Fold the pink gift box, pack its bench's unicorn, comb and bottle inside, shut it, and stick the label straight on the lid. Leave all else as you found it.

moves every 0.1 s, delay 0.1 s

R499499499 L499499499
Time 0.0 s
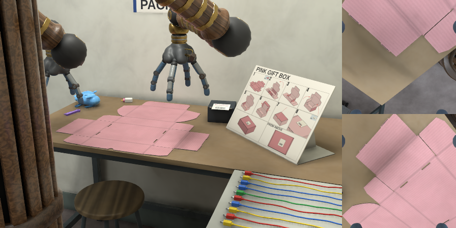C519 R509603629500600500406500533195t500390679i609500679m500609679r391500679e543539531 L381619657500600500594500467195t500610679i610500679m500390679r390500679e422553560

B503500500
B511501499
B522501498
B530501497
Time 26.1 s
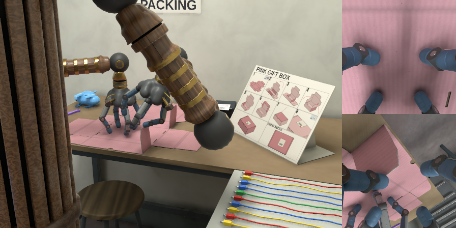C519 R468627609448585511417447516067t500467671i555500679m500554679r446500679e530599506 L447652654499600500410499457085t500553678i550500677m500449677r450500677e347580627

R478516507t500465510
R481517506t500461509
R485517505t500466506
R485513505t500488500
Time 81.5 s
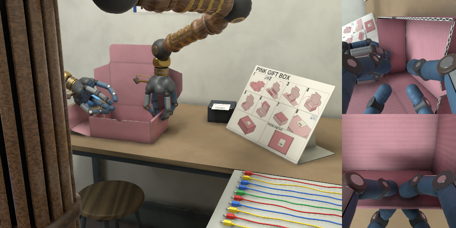C519 R488638650496600500589504546017t500484674i515499669m496521673r479504673e551521578 L435627656586540469449566445039t500529679i530500679m500470679r470500679e301581605

Rt500491501i505502502m507504501r497495501
Rt500485503i513502507m508510503r491494503 Lt500502500
Rt500482503i519502509m508513504r487493504
Rt500490503i520503509m506513504r487494505
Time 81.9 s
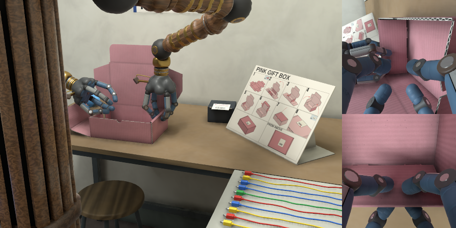C519 R488638650496600500589504546035t500473676i523499673m501527676r474501675e551521578 L435627656586540469449566444039t500529679i530500679m500470679r470500679e301581605

Rt500497502i517503506m503510503r489496504
Ri512502504m501507502r492498503 Lr499502500
R500502498i507501502r495499501
R499504497500500499500i500499500m496497500r503503500 Lt500503501r499502499
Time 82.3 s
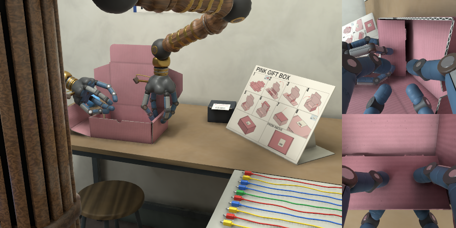C519 R488638650496600500589504546052t500467679i543502681m505539679r461496680e551521578 L435627656586540469449566444040t500529678i530500679m500470679r471500679e301581605

R499505497t500505498i487499496m495491497r510504497
R499505497499501498500i486499495m496490496r511503496
R500505497t500505498i488499496r508502497
R500505498500500499500i494500498m500496499r505500498 Lr498501501
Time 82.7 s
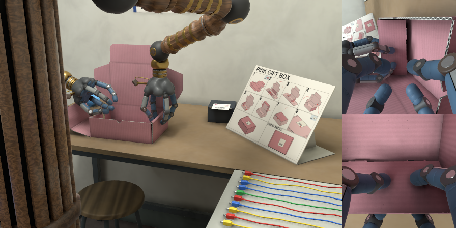C519 R487640649498600499589502545041t500470677i534500678m500531677r468500677e550522579 L435627656586540469449566444040t500529678i530500679m500470679r471500678e301581606

R500506499t500503499m500496499r505499499
R500506499500500499500t500504499i497501499m500495499r505498499 Lr497501502
R500506499i497501499m500495498r505498498e494502506 Lt500503501
R499506499t500501500i497500499m500499500r501497500
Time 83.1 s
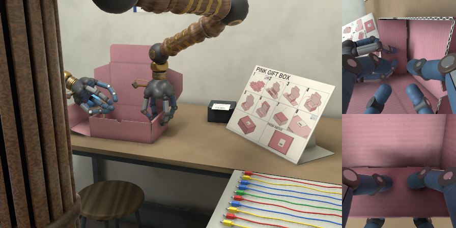C519 R488642649499600499589501546034t500474676i530500677m500527676r472500676e549523579 L435627656586540469449566445040t500530678i530500679m500470679r470500679e301581606

R499506499t500499501i499500500m501502501r499497501
R500506499t500498501i502500501m501504502r497498501
R500506499t500497501i503500501m501504502r497498501 Lt500502502
R499506499t500497501i504500502m500503502r497499501
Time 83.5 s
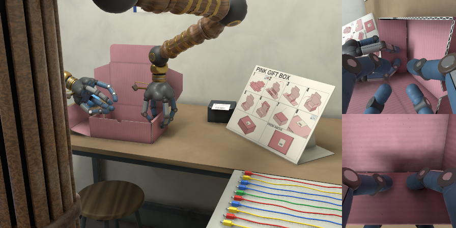C519 R488645649499600499589501545036t500473677i529500677m500529677r470499677e549524580 L435627656586540469449566444040t500530679i530500679m500470679r470500679e301581606

R500506499t500498501m500503501r498500501
R500505499i503500501 Lt500502500
R501505499
R501505499r499500500
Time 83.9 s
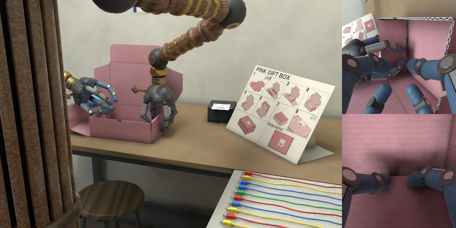C519 R487647649499600499589501546042t500470678i533500678m500532678r468500678e548526580 L435627656586540469449566444041t500530680i530500679m500470679r470500679e301581605

Lt500502500
Rm500501500
Rt500497501i500500501m500501501r499500501
Rt500496501
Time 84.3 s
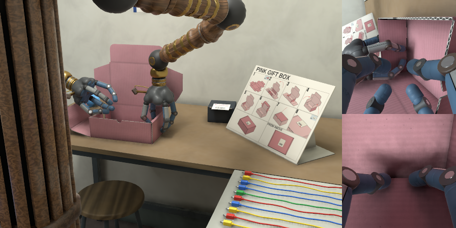C519 R487648649499600499589501546043t500470678i533500678m500533678r467500678e548527580 L435627656586540469449566444040t500530679i530500679m500470679r470500679e301581606

R500500499t500499501i497500501m500498501r503500501
R500500500500499500500i499500500m500495500r505500500
R500501501500498500500t500501500m500495500r506500500
Rm500494499r502500499
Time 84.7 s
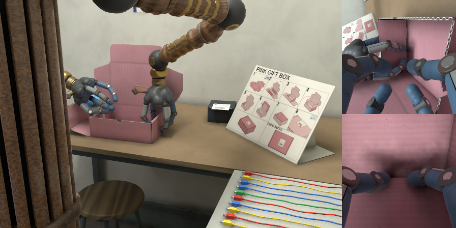C519 R487648649499600499589501546043t500468680i533500679m500531679r469500680e548527580 L435627656586540469449566444040t500530679i530500679m500470679r470500679e301581606

R501501499t500503499i496501499m500497499r504500498 Lt500502501
R502501499t500512494i484500493m501486493r515500492
R502501498t500520490i473500486m501476486r526500486
R502500498t500521489i471500484m501472483r529499484 Lt500502501
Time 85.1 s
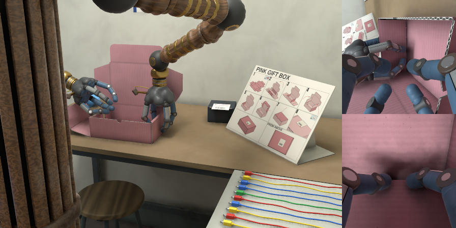C519 R488649649499600499588501547030t500474676i525499676m500524677r476501676e547527580 L435627656586540469449566444040t500530679i530500679m500470679r470500679e301581606

R500500499t500512493i481501489m500479487r522499487 L503497497501500501500t500497500i496500500m500504500r504501500
Rt500506498i490503495m502489495r511498494 L512482489505498507500t500495500i495500500m500505500r505500500
Rr511497494 L522471482509496512500t500494500m500506500r506499500
Ri491504495m503490495 L526478477511496515500t500494500i495500500m500506500r506499500e493459535
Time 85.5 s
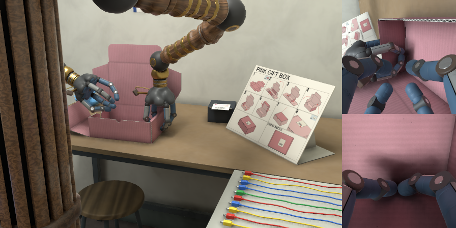C519 R488650650499600499588501547012t500483673i515497671m498514672r486502672e548528580 L438623654583548473445564447034t500527679i526500679m500473679r473500679e299578607

Rt500506496 L528492476512496515500t500494500i495500500m500506500r506500500e504459540
Ri490505494r512496493 L529498477512496515500t500494499i495500500m500506499r506500499e517464540
L529498477512496516500t500494500i495500500m500506500r507500500e528474537
Rm504490493 L529498476512495516500t500495500i495500500m500506500r506500500e539485533
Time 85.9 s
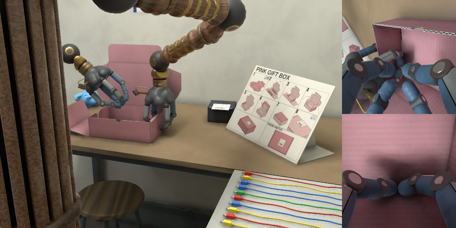C519 R488649649499600499588501547012t500483673i515497672m498514672r486502672e548528580 L450620645570570487433559454020t500519679i521500679m500480679r480500679e299561623

Rr511495493 L529499476513495516500t500495500i495500500m500505500r506500500
Rm504490494 L529499477513495515500t500494499i494500499m500506499r507500499e556510519
Ri490506494 L530500478512495515500t500495500i494500500m500506500r507500500e563527507
L530502478511495515500t500495500i495500500m500506500r506500500e569533500
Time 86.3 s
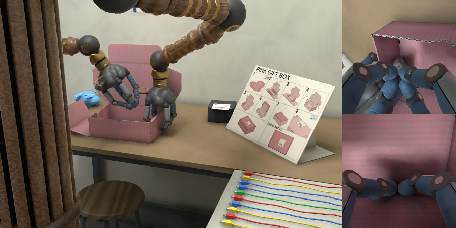C519 R488649649499600499588501547012t500483673i515497672m498514672r486502672e548528580 L462620636552585505423550459007t500513679i515500679m500486679r487500679e318559635

Rr511494493 L529504478511495515500t500495500i495500500m500506500r507500499e573530496
L530511480509496511500t500494499i493500499m500507499e564522494
Rm505490494 L530519484506497507500i492500499
L520516491t500494497i492500496m499509495r510500495
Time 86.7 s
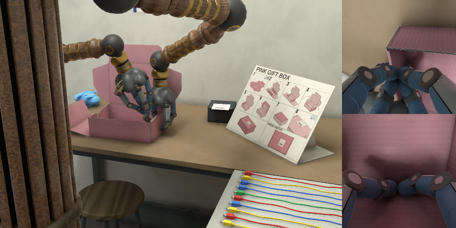C519 R489649649499600499588501547012t500483673i515497672m498514672r486502672e548528580 L476624628535592520417540460002t500510681i513500681m501489682r488499682e347570635

Ri490507494 Lt500493497m499510495
Rr511493493 Lm500509495
L497500499t500493497i492500496m500510495
Lt500494496i493500496m500509495r509500495
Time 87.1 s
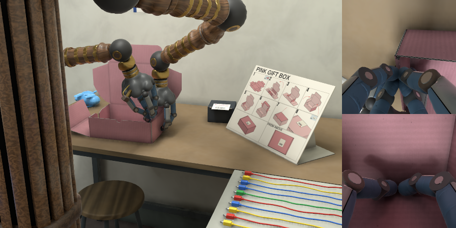C519 R489649649499600499588501547012t500483673i515497672m499514672r486502672e548528580 L479627627533592522417539460001t500510681i512500681m501489681r489499682e355572634

Rt500507496 Lt500495497m500508496r508500496
Rm506490494r511492493 L499499499r508500495
R500498499i490508494 L498499499t500494497i492500496m500509495r509500495
hold
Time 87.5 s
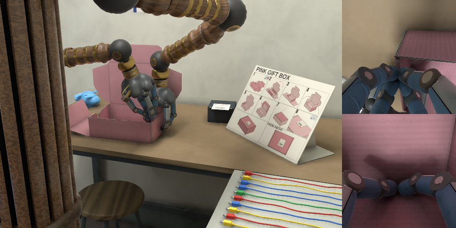C519 R489649649499600499588501547012t500483673i515497672m499514672r486502672e548528580 L479627627533592522417539460001t500510680i512500680m501489681r489499681e355572634

R499498499 L498499499
Lm501509495r509499495
R499499499r511491493 Lt500495496
L499501500
L498506500
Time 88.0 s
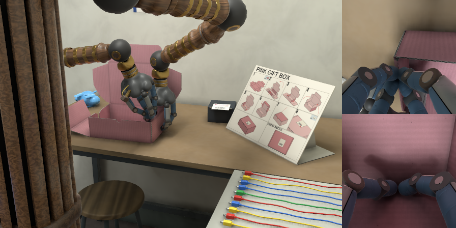C519 R489649649499600499588501547012t500483673i515498672m499514672r486502672e548527580 L479627627533592521417539460001t500510680i512500681m501489681r489499681e354572634

L498509500m501508495r508499496
Ri490509494m507491495 L498510500
Rt500508495i488509493m507489494r512491492 L498511501i493502496
R499499499t500510494i485509490m507486491r515491490 L499514501m501509495
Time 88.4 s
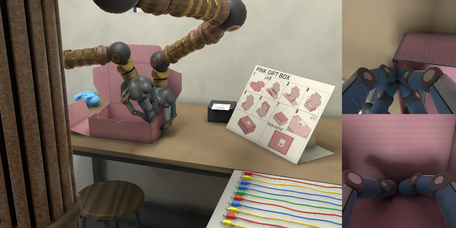C519 R489649649499600499588501547012t500483673i515498672m499515673r486501673e548528580 L478629626534592521417540460002t500509679i511497680m500487681r489498681e353574633

Rr515490490 L498515502t500496498i495505497
Lm501511496r509501497
R500498499 Lt500494497i491506496m501514493r513501495
L498510503t500492496i490506495m501516491r514501492
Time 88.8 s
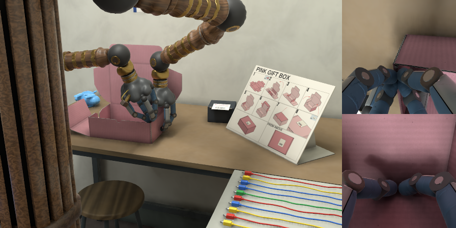C519 R489650649499600499588501547012t500483673i515498672m499514673r486501672e548528580 L479631626535591521418541461003t500509679i511495678m499486682r489498682e353575632

Lt500493497i491506497m501516493r515501495
R500499499 L498511503
R500500499 L498514503
R500502499 L498518503i491506496r514502493
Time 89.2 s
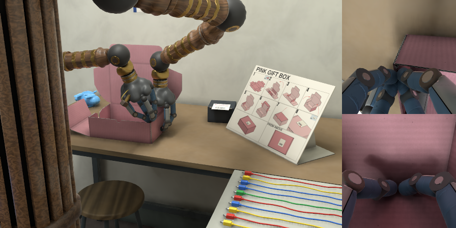C519 R489650649499600499588501547012t500483673i515498672m499514673r486501672e548528580 L479631626535591521418541461002t500509680i510495678m499487683r491498683e352575632

R500503499 L498520503t500492496
Ri485510490m508487491r514489490e497499504 L498521504i490506496m501516492r515502493
R500503499 L499522504
hold
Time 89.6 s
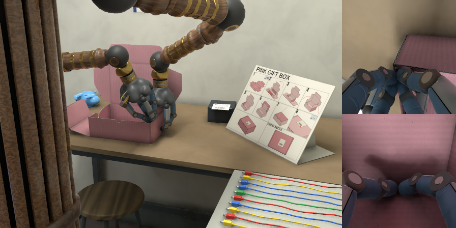C519 R489650649499600500588501547012t500483673i515498672m499514672r486501672e547528580 L479631626537590522418543461002t500508680i510494678m498487683r491497683e352575631

Li491506496
Lr514503493
hold
Rt500510494m508487492r514488491 L499524504
L499525504e507501499
hold
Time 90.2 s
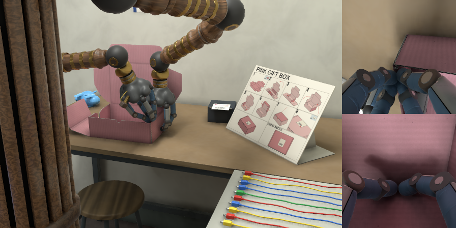C519 R489650649499600500588501547012t500483673i515498672m499515672r486502672e547528581 L478631626537590522418543461002t500508680i509494678m498486683r491497683e351576631

hold
R500504499i484511490m509487492r514487491
R500505499t500507496i489511493m509491495r510487494
R500506499t500505497i492512495m509494497r507486496
R500507499t500504498i494512496m510496498r505487497
Rt500503499i495512497m510497499r503488498
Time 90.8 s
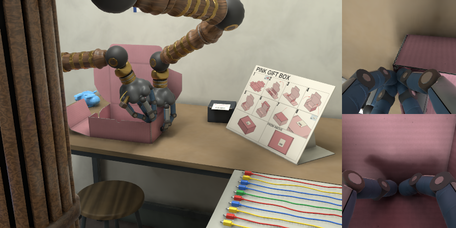C519 R489650649499600500588501547012t500483673i515498672m499515672r486501673e547528581 L478631626537590522419543462002t500508679i509494678m498486683r491497683e351575632

R500507499t500502499i496511498m509498499r502489499
Ri497511498
Rm509498499r501490499
Rt500501499i497510498m509498499
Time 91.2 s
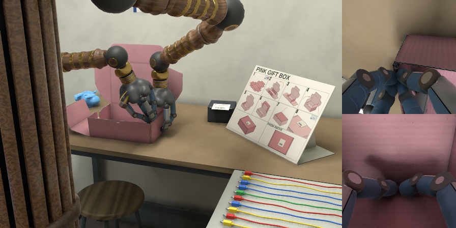C519 R488650649499600500588501547013t500483673i516499672m499516673r485501673e547528581 L478631626537590522419544462002t500508679i509494678m498486683r491497683e351575632

R500507499m508498499
hold
Rt500501500i497509499m508498499r501490500
L500524505
L499516505
Rt500501500i497509499r503492499 L499508505
